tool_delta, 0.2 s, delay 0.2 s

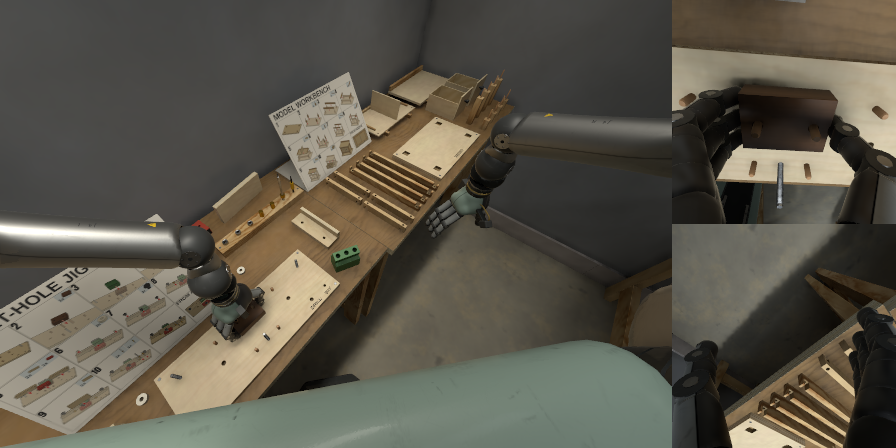R 354 614 451, 0 100 0, -99 0 -16, 126, tips 0 -75 145, 23 74 147, 0 74 147, -23 74 147. L -240 693 210, 1 100 -1, 65 0 76, 74, tips 0 48 145, 23 -44 147, 0 -44 147, -23 -44 147. Base. Head -9 53. Camera 735, 0 80 59, 100 0 0

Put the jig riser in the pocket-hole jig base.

R500500500500500500500t500500500i500500500m500500500r500500500 L499501505500500500485t500476497i500513499m500513499r500513499 B500500500
